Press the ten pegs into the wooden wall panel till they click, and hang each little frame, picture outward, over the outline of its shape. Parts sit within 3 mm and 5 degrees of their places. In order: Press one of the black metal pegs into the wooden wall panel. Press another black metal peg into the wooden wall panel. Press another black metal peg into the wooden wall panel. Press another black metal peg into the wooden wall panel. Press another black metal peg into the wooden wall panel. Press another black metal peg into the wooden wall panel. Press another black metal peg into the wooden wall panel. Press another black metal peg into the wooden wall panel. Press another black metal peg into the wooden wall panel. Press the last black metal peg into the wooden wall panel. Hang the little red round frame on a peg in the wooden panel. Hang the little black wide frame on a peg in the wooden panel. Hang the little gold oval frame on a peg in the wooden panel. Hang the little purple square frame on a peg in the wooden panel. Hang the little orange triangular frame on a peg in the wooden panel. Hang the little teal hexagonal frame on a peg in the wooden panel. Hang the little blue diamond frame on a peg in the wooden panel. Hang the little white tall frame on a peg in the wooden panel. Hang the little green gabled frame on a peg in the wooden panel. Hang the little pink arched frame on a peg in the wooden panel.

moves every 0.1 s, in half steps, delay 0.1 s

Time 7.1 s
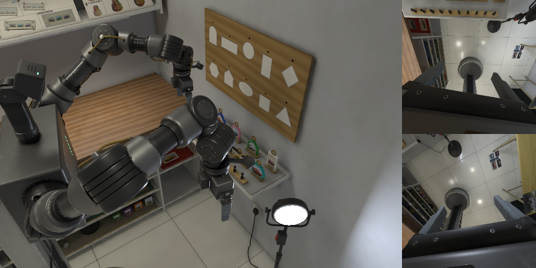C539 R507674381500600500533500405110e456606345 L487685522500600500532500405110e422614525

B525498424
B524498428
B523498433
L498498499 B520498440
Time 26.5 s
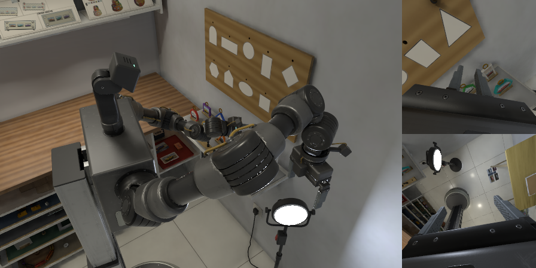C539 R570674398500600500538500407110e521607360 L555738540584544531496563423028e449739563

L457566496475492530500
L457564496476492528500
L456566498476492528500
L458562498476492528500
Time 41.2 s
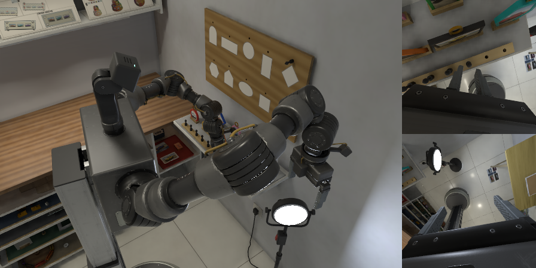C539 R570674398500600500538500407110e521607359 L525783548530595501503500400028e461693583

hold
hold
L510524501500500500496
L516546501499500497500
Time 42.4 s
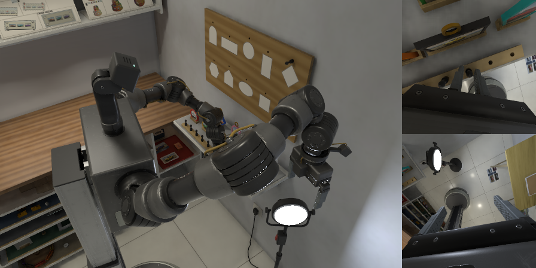C539 R570674398500600500538500407110e521607359 L529794548531595500502500400017e463699580

hold
hold
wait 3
L498470499501498498500e502478505
L498440499503498497500
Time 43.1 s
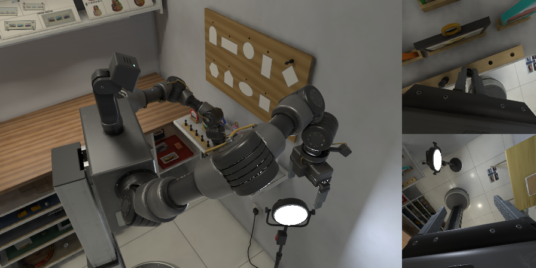C539 R570674398500600500538500407110e521607359 L529792548531595501503500400013e462698581

L502416501511500487500
L506412502517500476500
L509414505521500469500
L510420508522502467500e485470514
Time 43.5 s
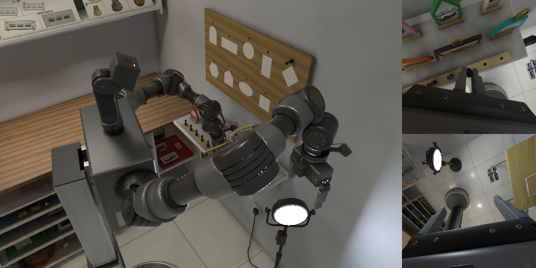C539 R570674398500600500538500407110e521607359 L530773549547587512504512401013e460690585

L514426509524502468500
L518428510524502468500
L519430513524500466500
L521428513524500466500
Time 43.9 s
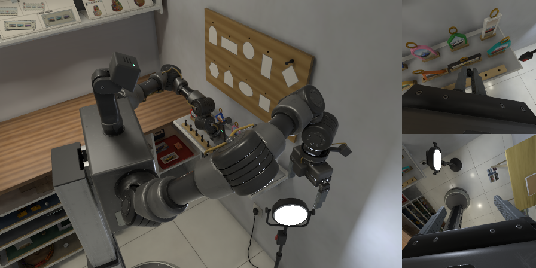C539 R570674398500600500538500407110e521607359 L533760551563574524507525403013e457686587

L523430514524502466500e486492510
L525430515522502465500e478490514
L522440516519500470500e478488516
L521450513517500476500e488474511
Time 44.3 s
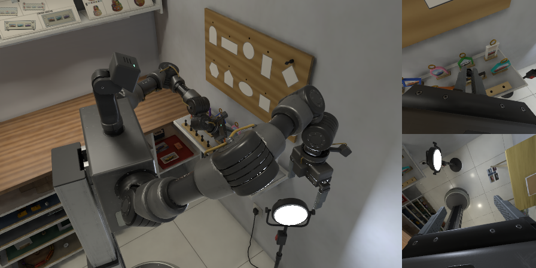C539 R570674398500600500538500407110e521607360 L538746555578553533514538408013e454684589

L518456508516502478500e502450505
L515462505513502481500e519434494
L512468508510500484500e536434483
L513472506508500488500e544434471
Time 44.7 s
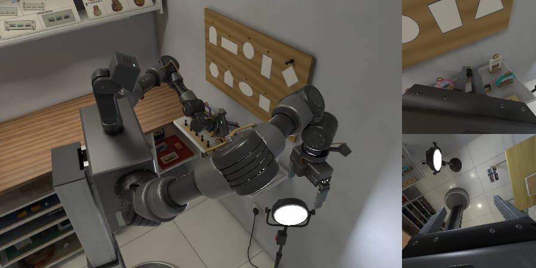C539 R570674398500600500538500407110e521607359 L541739556584539537518544412013e457673588

L514476509508500488500e550444464
L516474503506502487500e537484472
L513476506506500487500e518538489
L514470513510500484500e518566491
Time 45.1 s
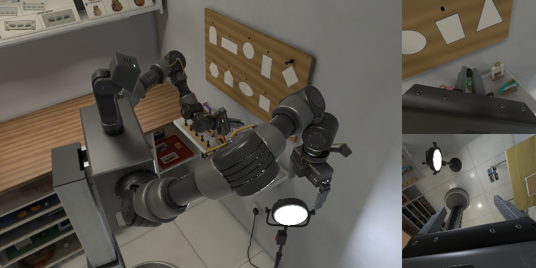C539 R570674398500600500538500407110e521607359 L544733557587530539522547415013e463671584

L521462520513500479500e531562477
L525458519514500477500e521566482
L529454514517500476500e485594499
L530448519518500472500e463600510
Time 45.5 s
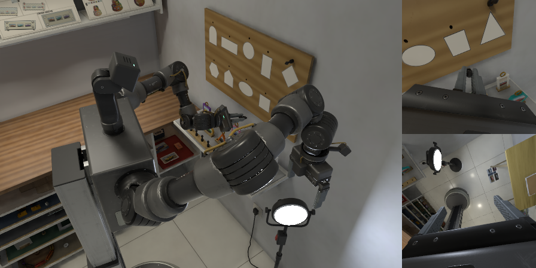C539 R570674398500600500538500407110e521607359 L548726560590516540527552419013e465684583

L527442526521500469500e464584507
L529436527522500465500e477560500
L533434526522500465500e484548497
L548438531522502467500e486538497
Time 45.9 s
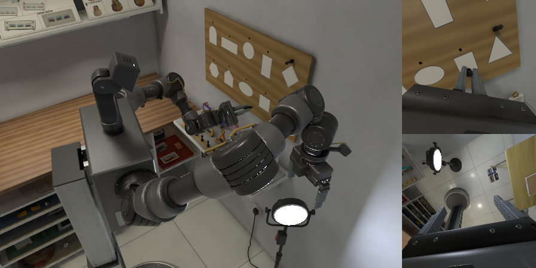C539 R569674398500600500538500407110e521607359 L554714565591489541539556427013e459698583

L559446537518502472500e489534496
L555468536511502485500e493524496
L541490529504500495500
L520498515
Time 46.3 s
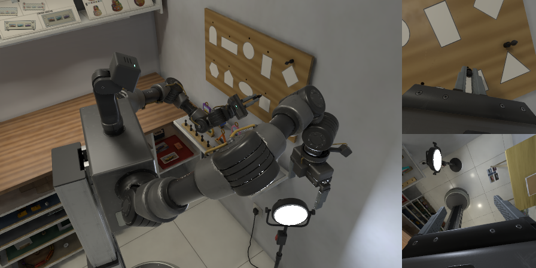C539 R570674398500600500538500407110e521607359 L565707572589474539546558433013e458703582

L507500504
hold
hold
hold
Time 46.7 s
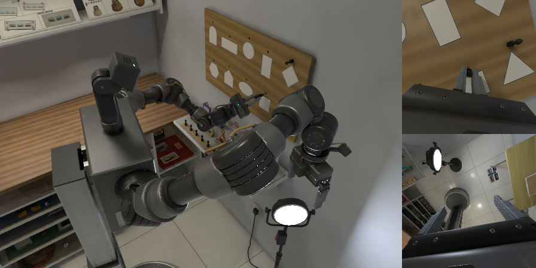C539 R570674398500600500538500407110e521607359 L566707573589475539546557432013e459702582

hold
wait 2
L504498501
L507498504
L511498506
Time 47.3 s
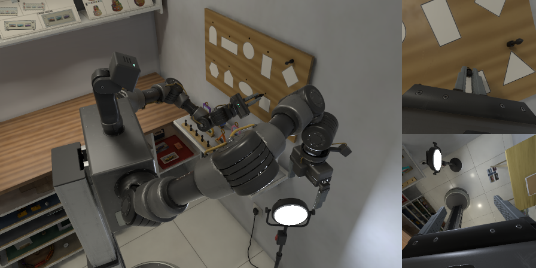C539 R570674398500600500538500407110e521607359 L566707574589475539546557432013e459702582

L511500506
L510500508
L508500507
L509500505
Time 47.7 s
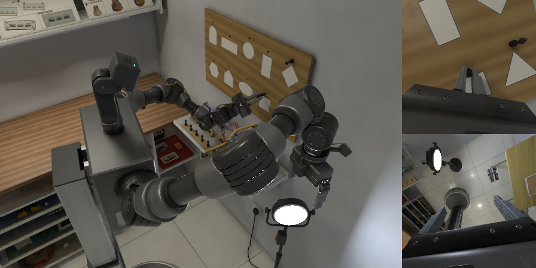C539 R570674398500600500538500407110e521607359 L568707575589475539546557432013e459702581

L509500505
L510500508
L512502508
L514502509
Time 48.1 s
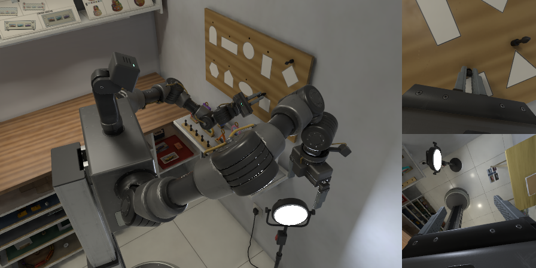C539 R569674398500600500538500407110e521607359 L570707576589475539546557432013e460702581

L515504511
L519504513
L520504515
L521506513
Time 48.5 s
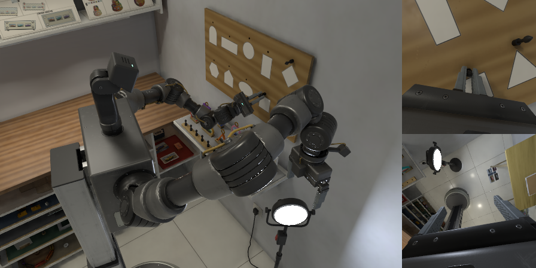C539 R569674397500600500538500407110e521607359 L571707576589474538546557432013e460702581

L520506515
L524508517
L527508520499500502500e510492497
L509506505e499498502
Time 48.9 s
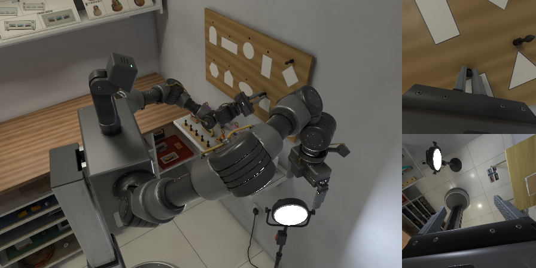C539 R568674397500600500538500407110e521607359 L571707577589474538546557432013e461703580

L508506507
hold
hold
hold
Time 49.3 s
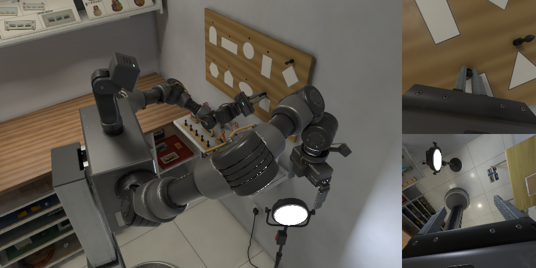C539 R569674398500600500538500407110e521607359 L571707577589474538546557432013e460703581

hold
L505500504
L502498501
L500498500
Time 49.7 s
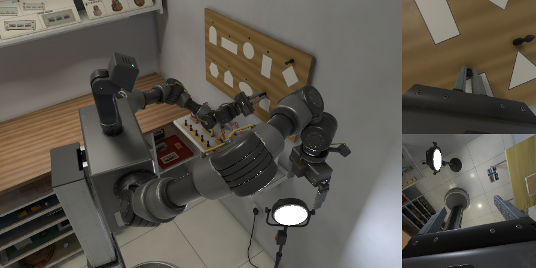C539 R570674398500600500538500407110e521607359 L571707577589474538546557432013e460702581

hold
hold
hold
hold
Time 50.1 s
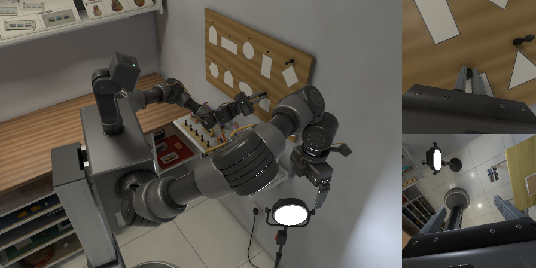C539 R570674398500600500538500407110e521607359 L571707577589475538546557432013e460702581

L500498500501500498515
hold
hold
hold
hold
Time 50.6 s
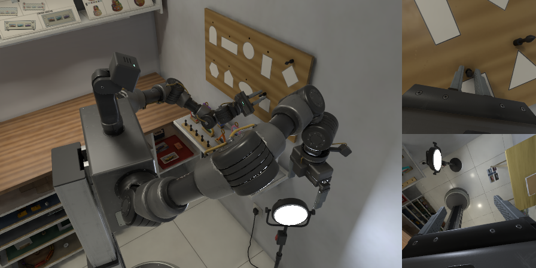C539 R570674398500600500538500407110e521607359 L571707577589474538546557432028e460702581

hold
L484502490
L458504475
L433516462496500505500
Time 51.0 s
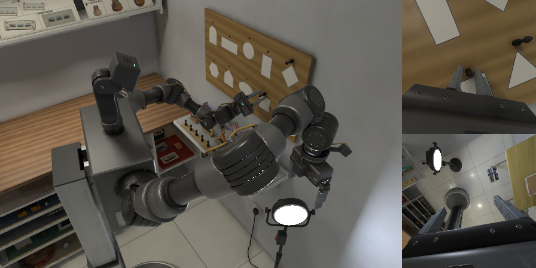C539 R570674398500600500538500407110e521607359 L566707573589475538546557432028e458703582

L419532460490498511500e458534511
L422548467485496520500e449548508
L437558481478496526500e451540508
L453564490475496530500e462518512
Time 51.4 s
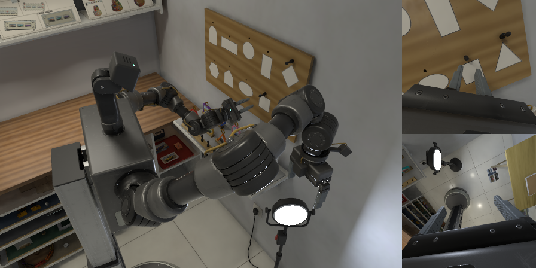C539 R570674398500600500538500407110e521607359 L553716568590490542540555427028e449711584

L458568494475496530500e470504513
L460568495474496531500
L458568494474496531500
L458564494475496530500
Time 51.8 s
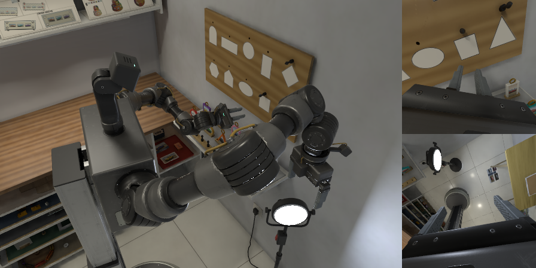C539 R570674398500600500538500407110e521607359 L543731566588521543530548417028e443710587

L460560493478498528500
L465552492481498525500
L468546493481498523500
L473540493485498520500e462498512
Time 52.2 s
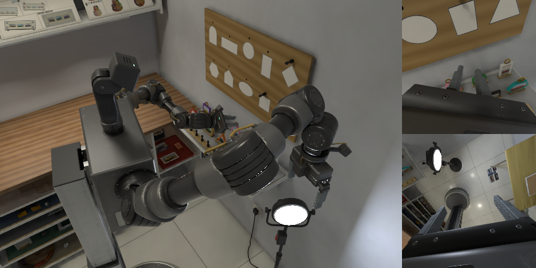C539 R570674398500600500538500407110e521607359 L538741565583539541524541412028e434708591

L474538495485498518500e473508504
L475538492486498516500e486524493
L472540495485498518500e496534486
L472544497485498520500e511526485
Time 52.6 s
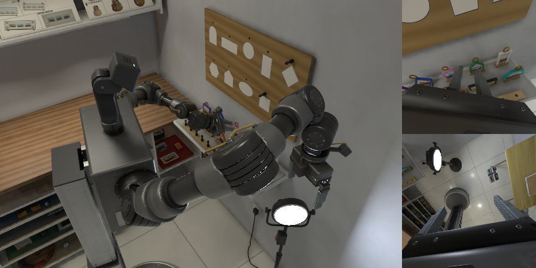C539 R570674398500600500538500407110e521607359 L532748564577552538522535409028e431712590

L471544499484498522500e527508490
L466552495481498525500e530500491
L460560493478496528500e530498491
L455568491474496533500e525492494
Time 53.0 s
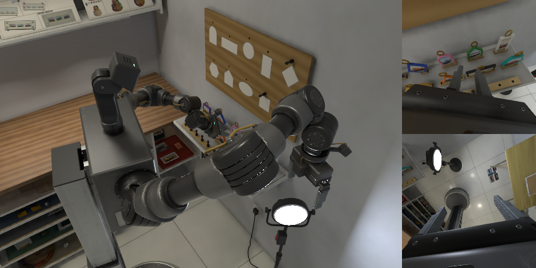C539 R570674398500600500538500407110e521607359 L524759563565570530518524405028e435713589

L455568489473496535500e523480501
L463568490474496533500e520474505
L471568492476496534500e521484501
L483568494474496531500e523492495
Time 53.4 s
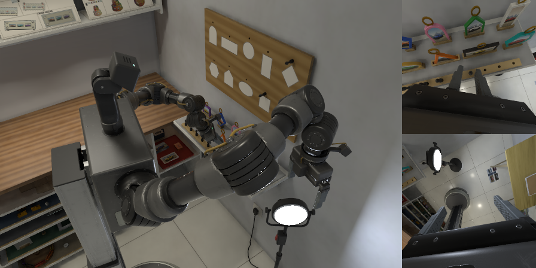C539 R570674398500600500538500407110e521607359 L518771561548585519517512402028e438709589

L493564496475496530500e528492493
L499550497481496525500e529494491
L503534497485498518500
L501520496492500510500
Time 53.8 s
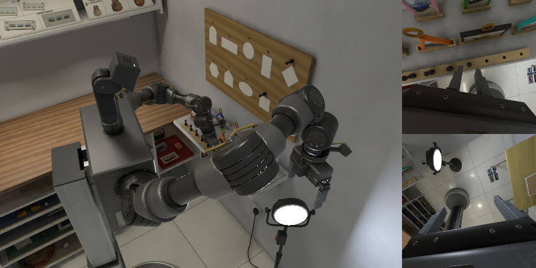C539 R570674398500600500538500407110e521607359 L517783560531595506518501402028e444709587

hold
L500500500
hold
hold
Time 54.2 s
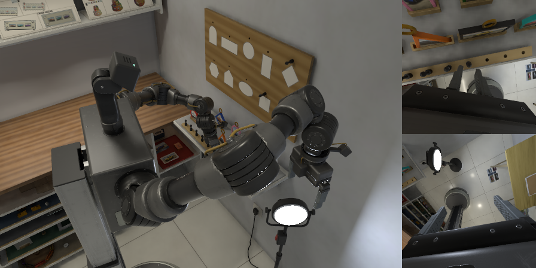C539 R570674398500600500538500407110e521607359 L517783560530595506518500402028e444709587

L500500500
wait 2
L508524501500500500496
L514548503
L516556503
